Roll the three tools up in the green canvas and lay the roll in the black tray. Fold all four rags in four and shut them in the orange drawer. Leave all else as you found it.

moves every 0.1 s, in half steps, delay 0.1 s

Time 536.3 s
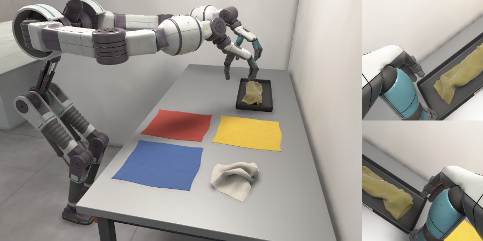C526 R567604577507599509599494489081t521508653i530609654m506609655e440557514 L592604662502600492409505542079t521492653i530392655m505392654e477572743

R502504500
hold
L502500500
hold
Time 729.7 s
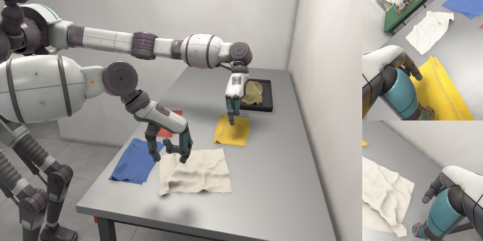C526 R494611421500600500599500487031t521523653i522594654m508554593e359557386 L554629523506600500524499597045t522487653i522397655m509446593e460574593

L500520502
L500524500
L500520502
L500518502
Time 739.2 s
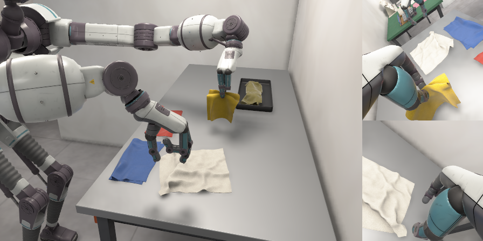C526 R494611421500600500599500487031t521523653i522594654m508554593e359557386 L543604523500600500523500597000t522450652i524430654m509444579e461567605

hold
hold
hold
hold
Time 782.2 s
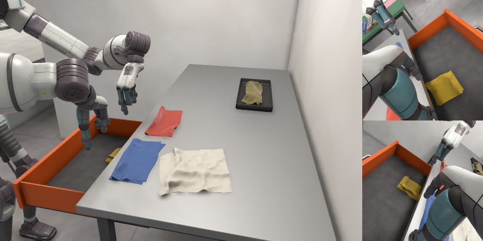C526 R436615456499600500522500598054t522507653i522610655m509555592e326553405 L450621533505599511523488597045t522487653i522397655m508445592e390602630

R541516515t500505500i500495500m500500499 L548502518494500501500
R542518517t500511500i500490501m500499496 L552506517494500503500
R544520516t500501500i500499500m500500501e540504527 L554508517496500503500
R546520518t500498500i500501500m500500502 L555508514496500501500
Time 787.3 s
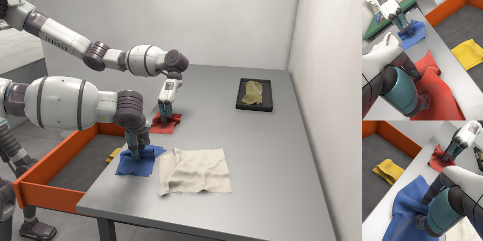C526 R465640468499600498521502598008t522538651i524579653m509553588e356565433 L486641540500600502520498598008t523462651i524421653m508446587e399592616

R501506504t500492501i499508501m500500503 Lt499509501i499492501m500500503
Rt499498500i499503501 L501506496t500501501i500498501m500499502
R503506504 L501506496t500499501i500499501
Rt500506500i500499500 L499506494t500493500i500503500
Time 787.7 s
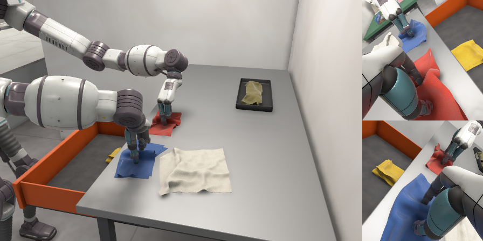C526 R465640468499600499521502598024t521527653i522588654m509554592e356565433 L486640540500600501520499598024t521473653i522412654m508447592e399592616

R503508504t501515498i501491498m500500497 Lt501484497i501511498m500500497
Rt502522495i502483496m500499496 L499508496t502476494i503519495m500500496
R501506504t502523494i503480495m500500496 L501506496t502478494i503521494m500500496
Rt502516495i503485496m500500496 L501504496t501485496i502514496m500500496
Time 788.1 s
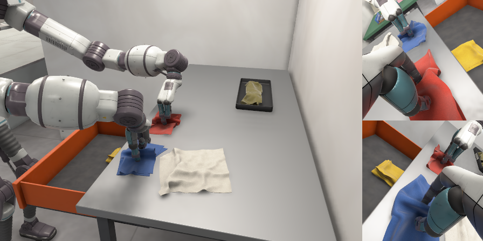C526 R466640469499600499521502598006t522540651i524579653m509554590e357566433 L486641539500600502520498598003t522459651i524423653m509446590e399592616

R500502502t501510498i501491498m500500496 L501500494t500491498i501509498m500500496
R500500502t501509498i501491498m500500496 Lt501490497i502510497m500500496
R501502504t501511497i501490497m500500496 L499502496t501488496i502512496m500500496
R501502504t501513496i502488496m500500496 L499502496i502513496m500500496
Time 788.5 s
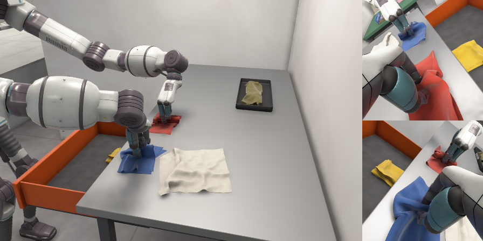C526 R466640470499600498521502598000t522549650i525570652m509554585e357566433 L486641538500600502520498598000t523451650i525430652m509446585e399592615

R501502504i502487496m500500496 Lt501487496m500500496
R501502504t501513496m500501497 L499502496i502514495m500499497
R501504506t502514495i503486495 L499502494t501485495
R503504508t502515495i503485495m500502499e504494501 L499502492i503515495m500499499
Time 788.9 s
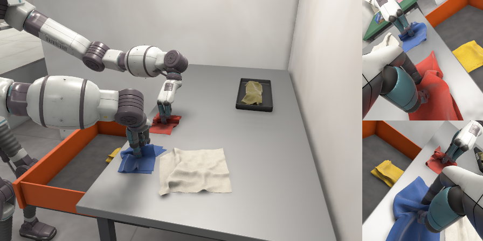C526 R466640470499600498521502598000t522549650i525570652m509554580e357566434 L486641537500600502520498598000t523451650i525430652m509446580e399592615

Rm500501499e504494501 Lt501485495m500499499
hold
R500504500t501516494i501484494 L500504500t501484495i502516494
Lt501483494
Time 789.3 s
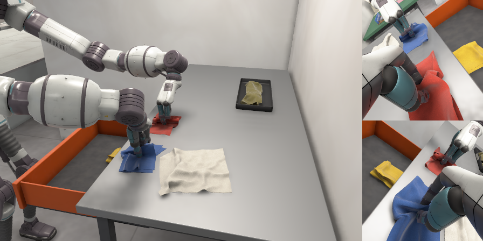C526 R466640471499600499520502598000t523549651i526570653m509556579e357565434 L485640536500600502520498598000t523451651i526430653m509444578e399592614

Ri502484494
Rt502517494i503484494 Li503517493
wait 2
R502500500 L502500500
R502494500 L502494500
R502490500t502517494 L502490500
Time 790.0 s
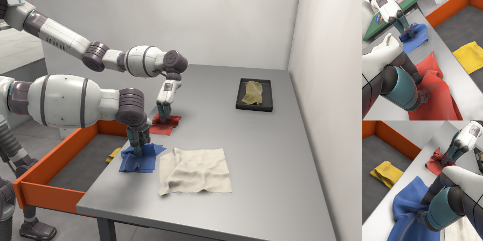C526 R466640471499600499520502598000t522549651i525570653m509556579e357565434 L485640536500600502520498598000t523451651i525430653m509444578e399592614

R500486500 L500486500
R500486500 L500486500
R500486500i503483493 L500486500
R500486500 L500486500
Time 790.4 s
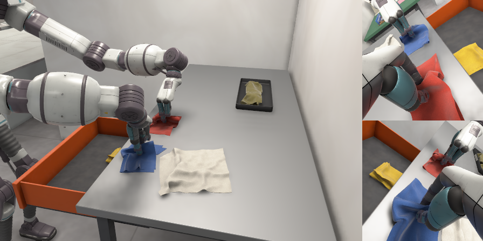C526 R466637471499600498521502598000t522550651i525570653m509556579e357564433 L485637536500600502520498598000t523451651i525430653m509444578e399592615

R500488500t502517493 L498488500
R500488500 L498486500
R498484500 L500484500
R498482498 L500482502
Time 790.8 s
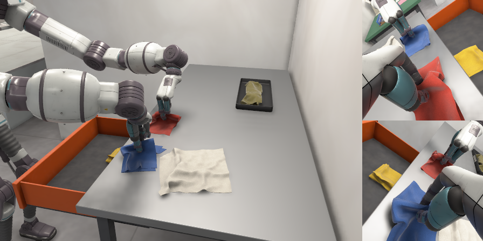C526 R466634471499600498521502598000t522550651i526570653m509556579e357563432 L485634536500600502520498598000t523451651i525430653m509444578e399591615

R498484498 L498484502
R500484498 L498484500498502500500
R500482500 L498482500
R500480498502502500500 L498480502
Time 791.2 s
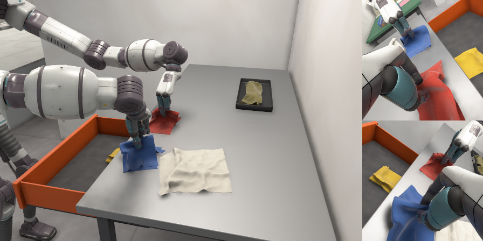C526 R466630471499600498521502598000t522550651i526570653m509556579e356561431 L485631537500600501521499598000t523451651i525430653m509444578e400590616

R498480498 L498480502
R498480498 L498480502
R498480500e499484494 L498478502
R498482498 L498480502
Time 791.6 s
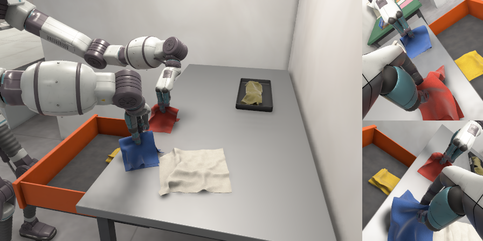C526 R466626471500600499521501598000t522550651i526570653m509556579e355560430 L485626537500600501521499598000t523451651i525430653m509444578e400589617

R498480498 L498480502498502500500
R496482499 L498480502
R498480498502500500500 L498478502
R498478498 L498478502
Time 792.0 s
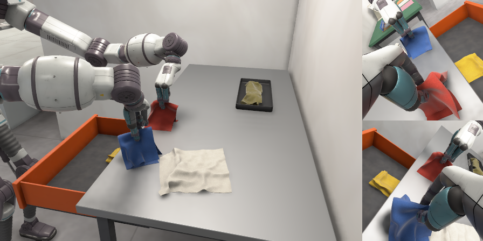C526 R465622471500600499521501598000t522550651i526570653m509556579e355557428 L484622537500600500521500598000t523451651i525430653m509444578e401588617

R497480496 L498480502
R497478496 L498480502
R497478496 L496478503
R495478497500502500500 L497480505500502502500
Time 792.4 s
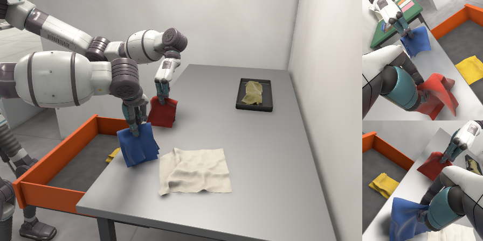C526 R465617470500600500522500598000t522550651i526570653m509556579e354556427 L484617538500600500521500598000t523451651i525430653m509444578e401587618

R495480497 L497478505
R495480495 L497478505
R495480493 L497478505
R495478493 L497478505
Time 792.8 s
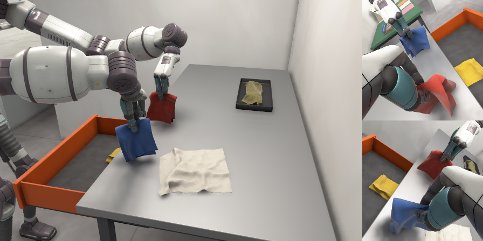C526 R464613469500600500522500597000t522550651i526570653m509556579e353554425 L483613539500600500522500598000t523451651i525430653m509444578e402585619

R495476493e496482491 L497478505500502500500
R495476493 L497478505
R495476493500502502500 L499476504e506488511
R495478493 L499476504e506488511
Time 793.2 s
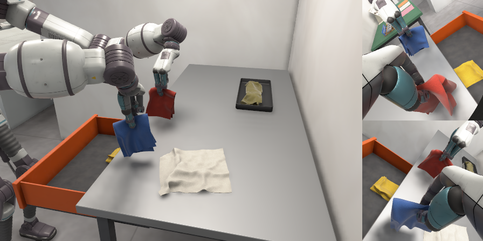C526 R463608468500600500523500597000t522550651i526570653m509556579e352551423 L483608540500600500523500597000t523451651i525430653m509444578e403584620

R496478491 L497478507e503492508
R497484494 L497488505
hold
L500502500
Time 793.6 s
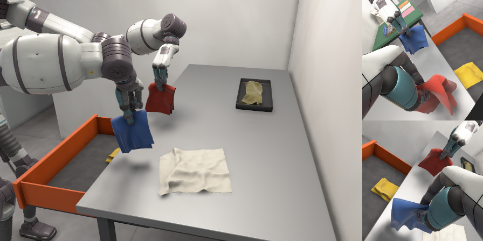C526 R462604466499600500523500597000t522550651i526570653m509556579e351549422 L482604541500600500523500597000t523451651i525430653m509444578e404582622

hold
hold
hold
hold
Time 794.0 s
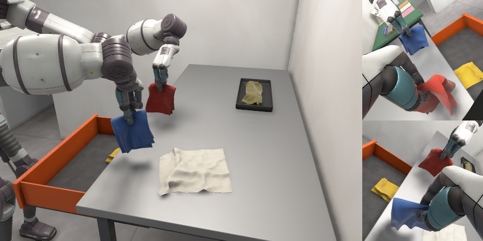C526 R462605466499600500523500597000t522550651i526570653m509556579e351549422 L482605541500600500523500597000t523451651i525430653m509444578e404582621

R500498500
hold
hold
hold
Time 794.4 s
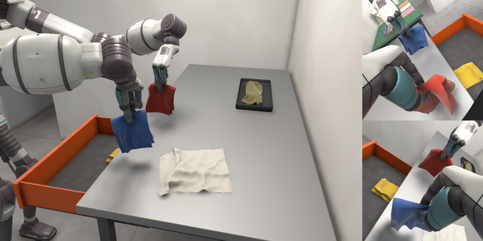C526 R462604466499600500523500597000t522550651i526570653m509556579e351549422 L482605541500600500523500597000t523451651i525430653m509444578e404582621

hold
hold
hold
hold
